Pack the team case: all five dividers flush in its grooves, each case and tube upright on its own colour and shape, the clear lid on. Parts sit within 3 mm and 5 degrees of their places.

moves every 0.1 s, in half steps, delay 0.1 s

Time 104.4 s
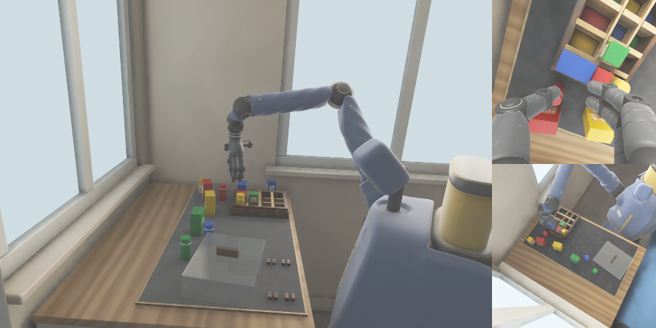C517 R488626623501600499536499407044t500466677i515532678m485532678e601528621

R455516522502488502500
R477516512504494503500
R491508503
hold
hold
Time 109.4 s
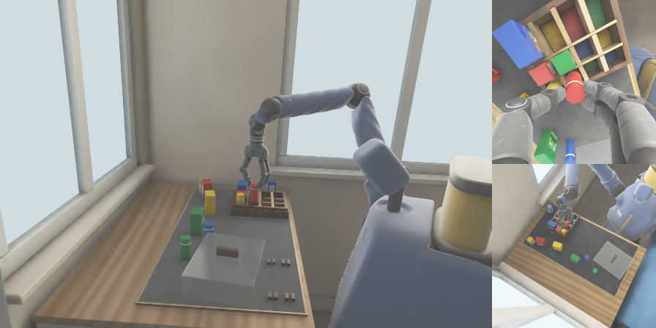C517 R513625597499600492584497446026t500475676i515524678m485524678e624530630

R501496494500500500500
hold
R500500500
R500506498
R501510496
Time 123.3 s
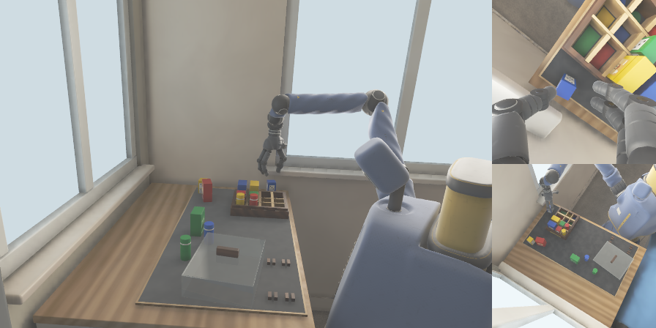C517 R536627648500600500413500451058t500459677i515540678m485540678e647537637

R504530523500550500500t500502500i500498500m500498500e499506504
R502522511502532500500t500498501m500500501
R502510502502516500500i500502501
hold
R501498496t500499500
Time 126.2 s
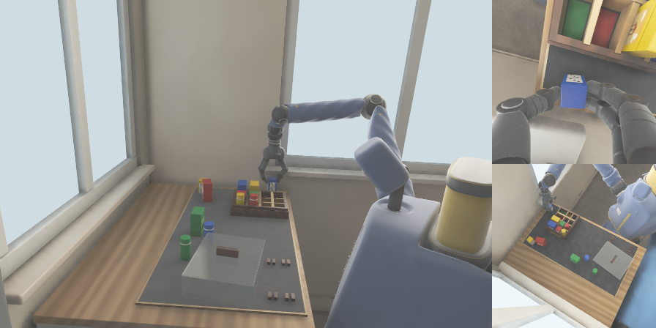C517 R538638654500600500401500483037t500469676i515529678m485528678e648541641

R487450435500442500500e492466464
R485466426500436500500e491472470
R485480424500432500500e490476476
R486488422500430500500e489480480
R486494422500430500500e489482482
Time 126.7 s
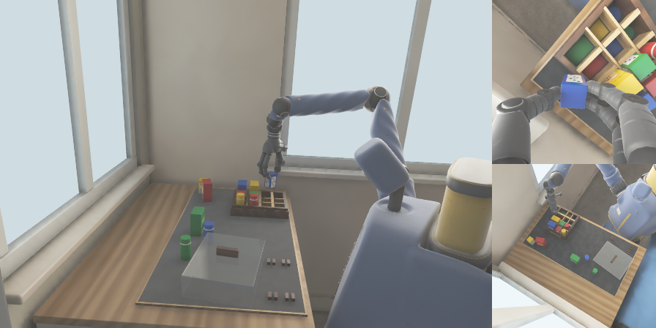C517 R534627637500600500426500433037t500469676i515529678m485528678e646531631

R486498420500430500500e487484481
R484498418498434500500e485498495
R484500418498442500500e480512511
R487502426498452500500
R492504446498470500500
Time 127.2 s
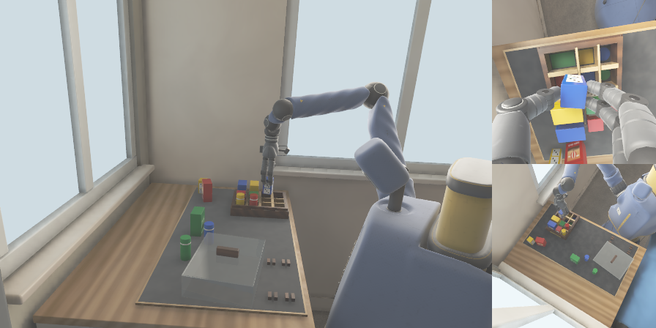C517 R530627615500600500480500402037t500469676i515529678m485528678e641528627

R494504464498484502500
R497502483
hold
R500496498
hold
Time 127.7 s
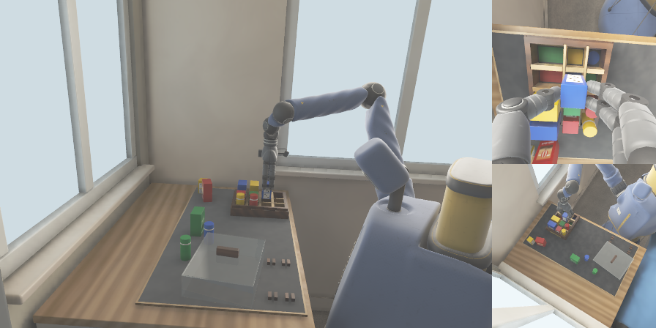C517 R529629607500600499496499400037t500469676i515529678m485528678e639528627

R500498498
R501502496500500498500
R503506496500498498500
R501510496
R501516496
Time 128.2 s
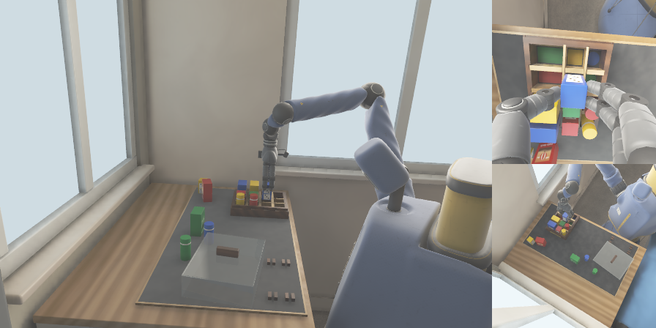C517 R529630607501600499497499400037t500469676i515529678m485528678e639528627

R501524496
R500530498
R500534498e492512513
R500532498e492510513
R501524496e494512513
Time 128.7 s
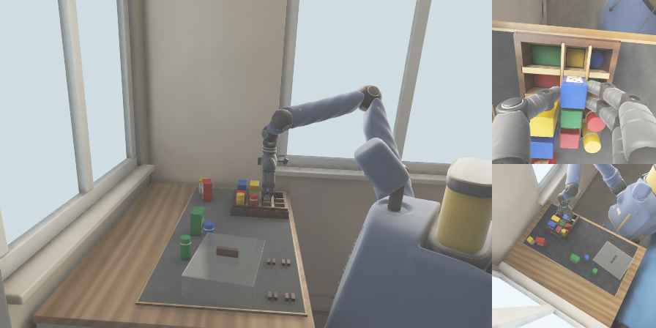C517 R529638607501600499497499400037t500469676i515529678m485528678e637531630

R503518496e496512511
Re497508508
R500498498
hold
hold
Rt500506499i500496499m500495499
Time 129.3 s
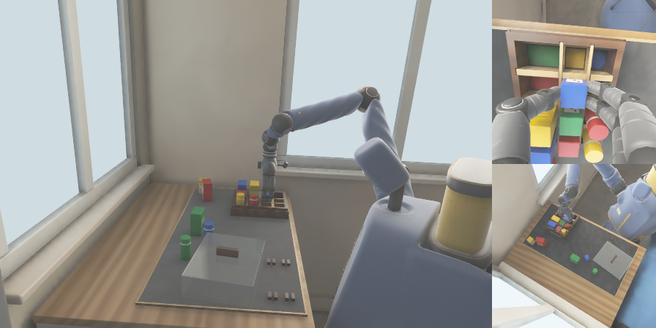C517 R529642607501600499497499400039t500468677i515530678m485529678e636532632

Rt500501500i500499500m500499500
Rt500498500i500502500m500502500
Rt500497500i500503500m500503500
Rt500496500i500504500m500504500
Rt500496500i500505500m500505500
hold
Ri500502500
R498486498
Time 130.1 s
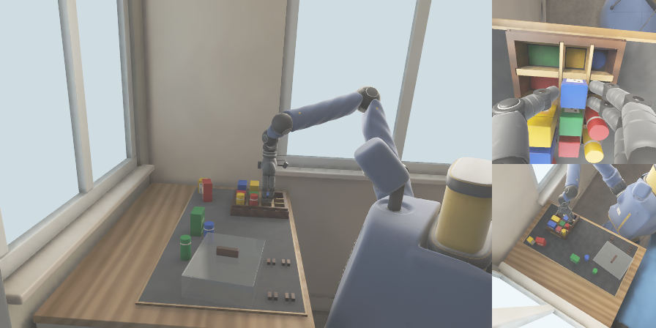C517 R529642607501600499497499400049t500463677i515535678m485535678e636532632

R496470497502498500500t500496500i500504500m500504500
R490446500502496500500t500488500i500512500m500512500
R477428504500494500500t500485500i500516500m500516500
R453428514500492500500e467470459
R429440522500492498500e441472453
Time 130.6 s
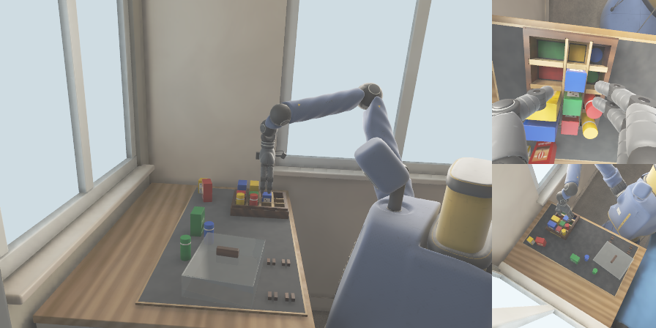C517 R525629608500600499501499400073t500451677i515547678m485547679e636529628

R410460524502490498500e420484459
R399480529502490500500t500499500e408496467
R395492532502488502500e404502470
R396500534502488502500e402508470
R395500532502488502500
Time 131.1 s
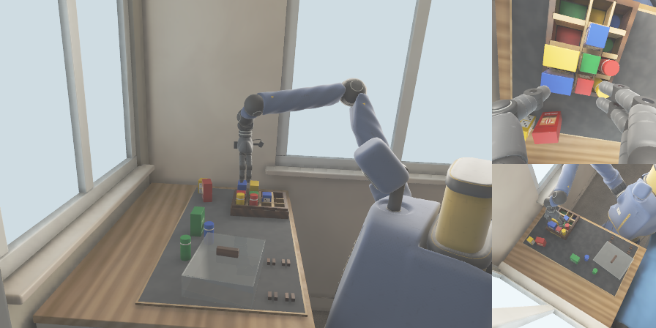C517 R499622617501600499511499401081t500448677i515551678m485551678e614524616

R395502532502488502500
R395504532504490503500
R397506532504490503500
R405510530502492502500e398534457
R418512524502494502500e411536462
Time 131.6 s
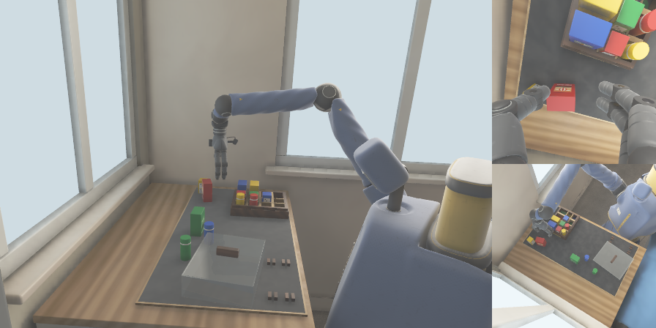C517 R470623626501600499521499402081t500448677i515552678m485551678e585530605

R444514516e438532481
R470514511e464524498
R489508504e482514507
R498500498502498500500e491508504
R501498496e493506503
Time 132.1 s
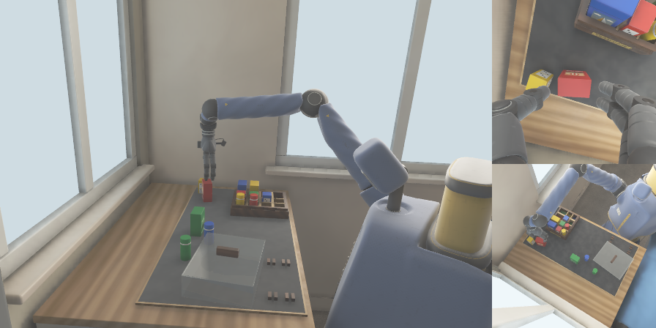C517 R459627629500600500523500403081t500447677i515552678m485551678e571536599

Re495508503
hold
hold
R498506498500502500500
R498516498
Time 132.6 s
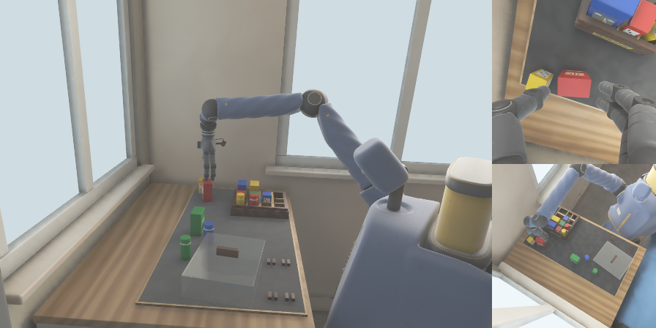C517 R459627629500600500524500403081t500448677i515552678m485551678e571536599

R498530498500502500500
R500536498
R500532498e494530533
R501520496t500504500i500496500m500496500e495530530
R500512498t500505500i500495500m500495500
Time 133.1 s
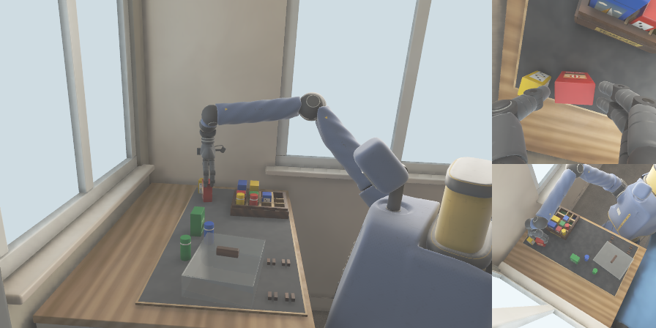C517 R458636629500600500523500403081t500448677i515551678m485551678e571540605

Rt500505500
Rt500505500i500495500m500495500
Rt500505500i500495500m500495500
Rt500505500i500495500m500495500
Rt500501500i500499500m500499500
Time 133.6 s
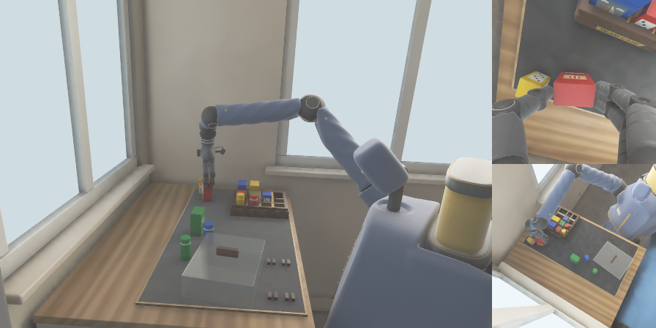C517 R458637629500600500523500403067t500455677i515545678m485545679e571542607

R501494496t500505499i500496499m500496499
R503484496t500510498i500492498m500492498
R502470498500502500500t500515497i500489498m500489498
R507442497
R515420497500504500500t500515498i500489499m500489499
R536408494500506500500
